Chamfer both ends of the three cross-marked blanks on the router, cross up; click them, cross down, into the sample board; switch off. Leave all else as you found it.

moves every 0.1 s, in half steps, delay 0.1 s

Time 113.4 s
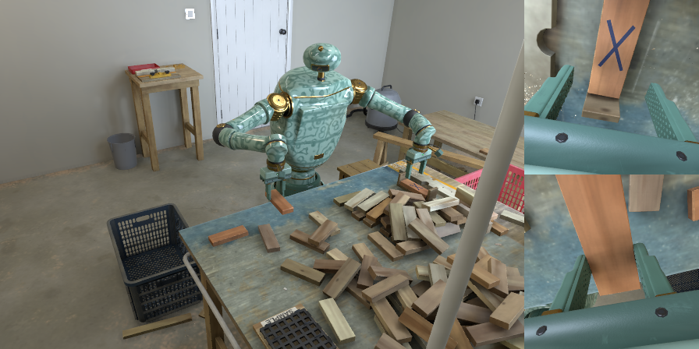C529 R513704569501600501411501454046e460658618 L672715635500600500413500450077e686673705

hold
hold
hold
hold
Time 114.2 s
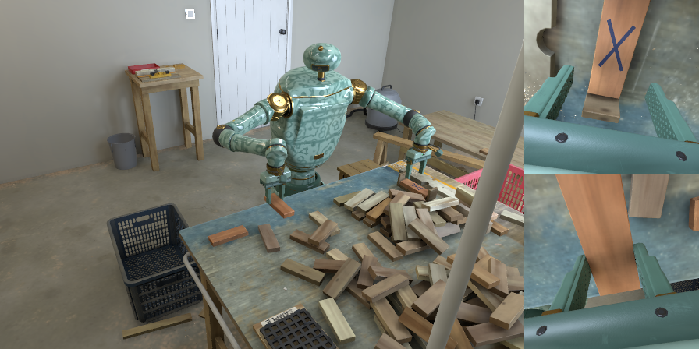C529 R513707569500600500414500450046e460659618 L672716635500600500413500450077e686673705

hold
L508512488
L513526477
L513542477
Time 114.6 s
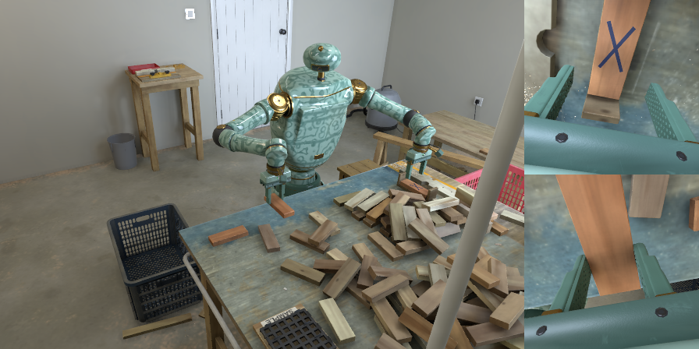C529 R513707569500600500414500450046e460659618 L673717634500600500413500450077e686674704

L510552483
L504548491
L501538498
L500522500
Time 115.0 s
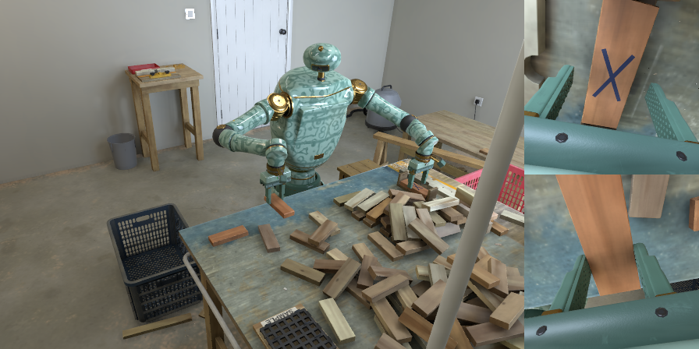C529 R513707569500600500414500450046e460659618 L675726630500600501413500450077e682679702

L500508500498500499460
L499502502501500498460
L499500502501500498460
hold
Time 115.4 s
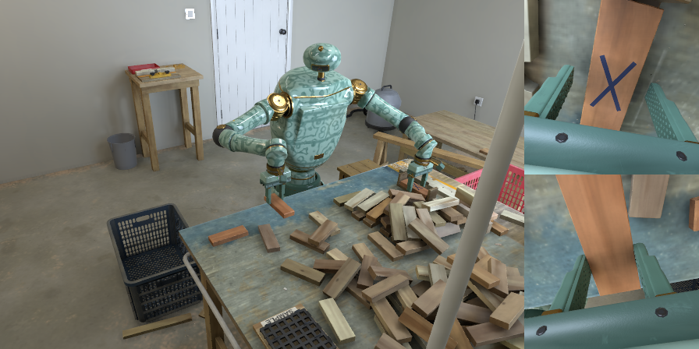C529 R513707569500600500414500450046e460659618 L675730630500600501413500450077e681680702

hold
hold
L502498501500500500460
L500498500500500500490
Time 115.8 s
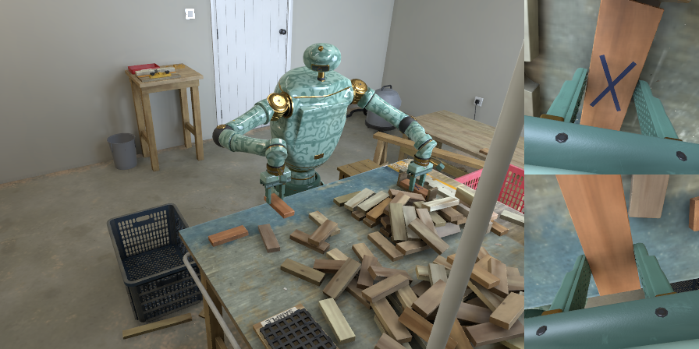C529 R513707569500600500414500450046e460659618 L675730630501600501413501450046e681680702

L499498502500500500490
L499500502500500500490
L499496502
L499476502
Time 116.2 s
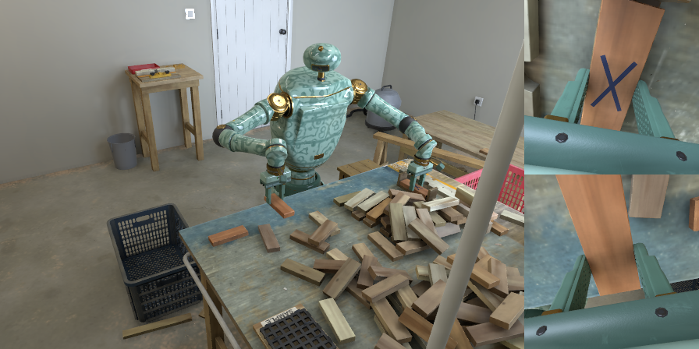C529 R513707569500600500414500450046e460659618 L675730630501600500413501450046e681680702

L502450501500502500500
R499498502 L506422507499506502500
L516408518500516500500e523456508
L544434544500542500500
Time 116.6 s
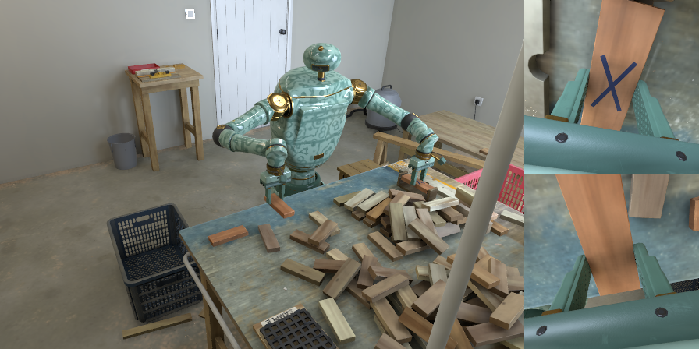C529 R513707569500600500414500450046e460659618 L676720630500600500412500452046e684675702

L572472570502566501500
L586498583502578501500
L587504583503582499500
L587508583501582498500e512518576
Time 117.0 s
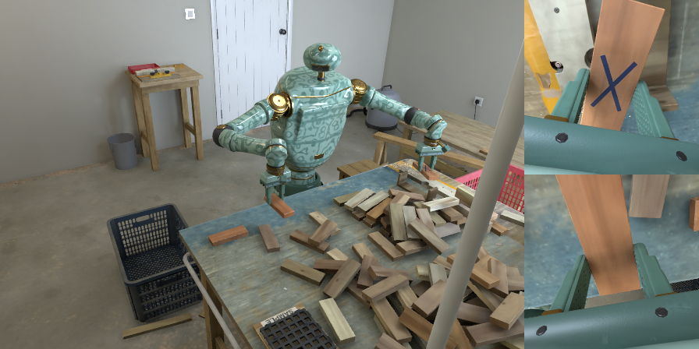C529 R513707569500600500414500450046e460659618 L688712643500600500400500492046e689673714

L587508583501582498500e506520573
L584514582501580498500
L578520575501578498500
L567532561501570498500
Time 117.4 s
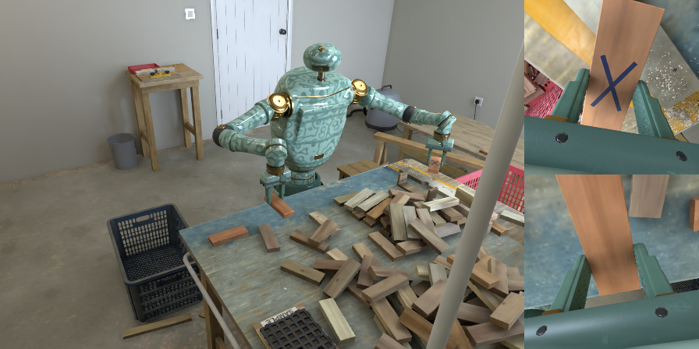C529 R513707569500600500414500450046e460659618 L706714661500600500413500550046e691676730

L552544545503562499500
L533548528501546498500
L517544512501530498500e484532502
L505526504501514498500
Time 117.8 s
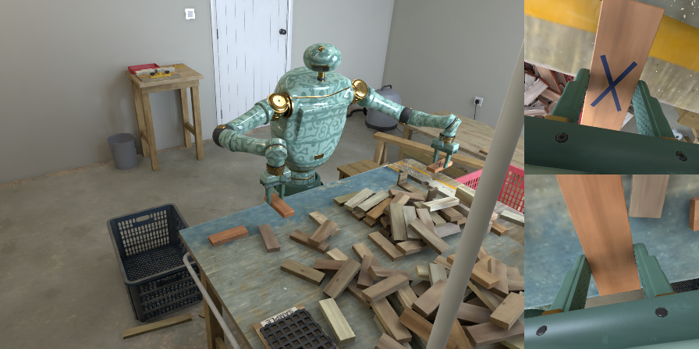C529 R513707569500600500414500450046e460659618 L718723671500600500444500583046e689681736

L500510500500504500500
hold
hold
hold
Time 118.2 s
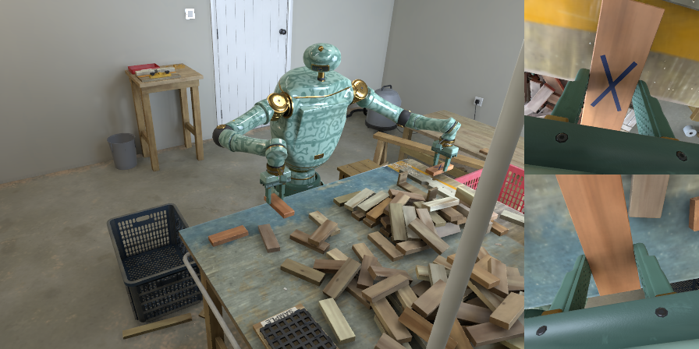C529 R513707569500600500414500450046e460659618 L718726672500600500449500586046e687684736

hold
hold
hold
L497514501
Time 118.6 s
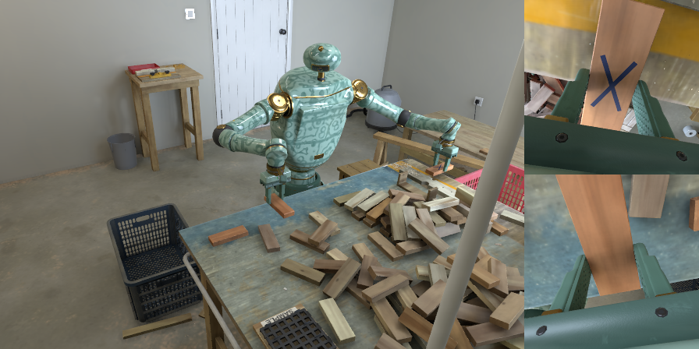C529 R513707569500600500414500450046e460659618 L718726672500600500449500586046e687684736

L497530501
L495534498
L493526497
L495514498
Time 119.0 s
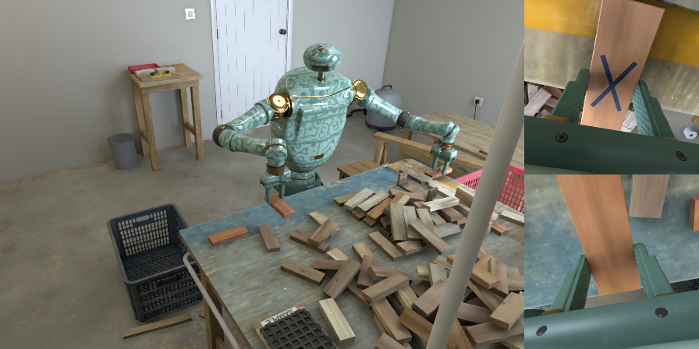C529 R513707569500600500414500450046e460659618 L718731671500600500449500586046e686687736

hold
hold
hold
L498504499
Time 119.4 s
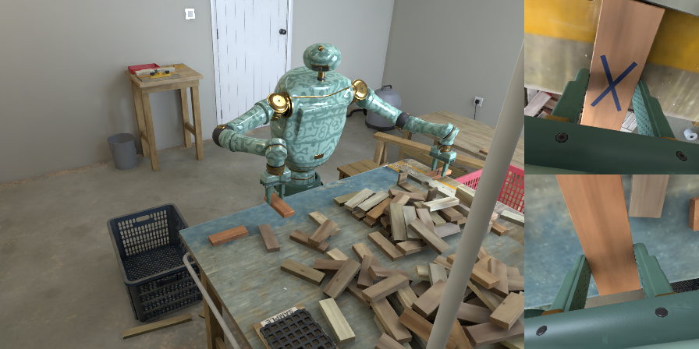C529 R513707569500600500414500450046e460659618 L717733671500600500449500586046e686687735

L495504496
L496504494
L500504491
L503504488
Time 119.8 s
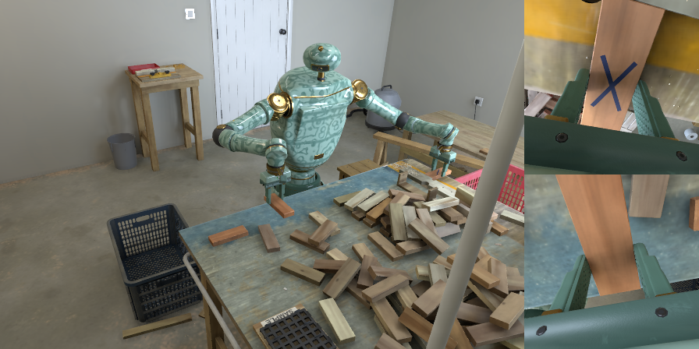C529 R513707569500600500414500450046e460659618 L717733670500600500449500586046e686687735

L503504488
L501504487
L501504487
L502504486
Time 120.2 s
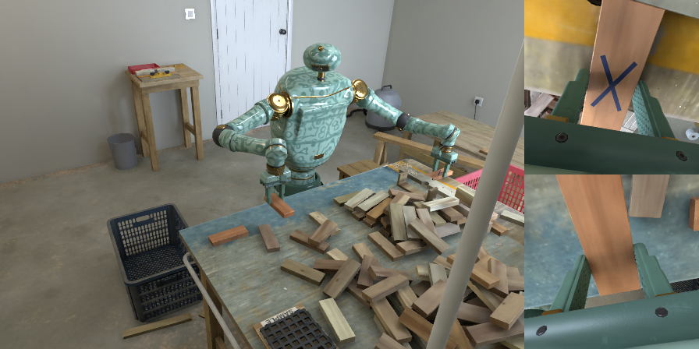C529 R513707569500600500414500450046e460659618 L718733669500600501450500586046e686688732

L504504486
L502504486
L502504486
L502504486497498501500
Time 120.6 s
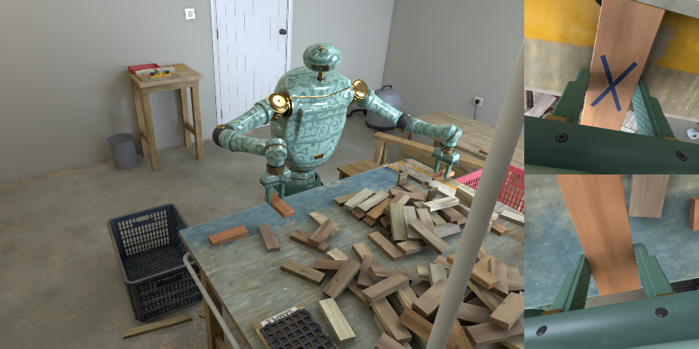C529 R513707569500600500414500450046e460659618 L719733667501600501450500587046e685687730

L502504486
L503504484
L503504484
L502504486
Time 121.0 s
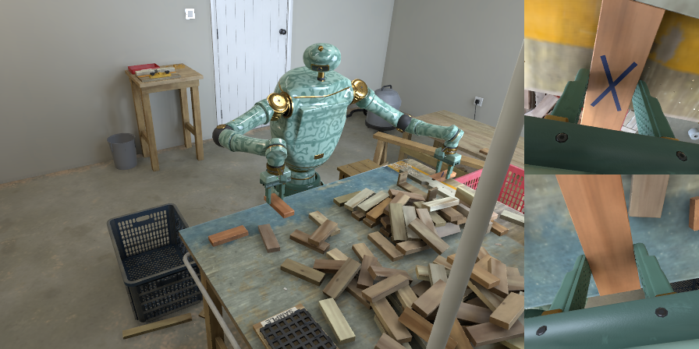C529 R513707569500600500414500450046e460659618 L720733664501600501450500587046e685687727

L502504486
L502504486
L502504486
L502504486
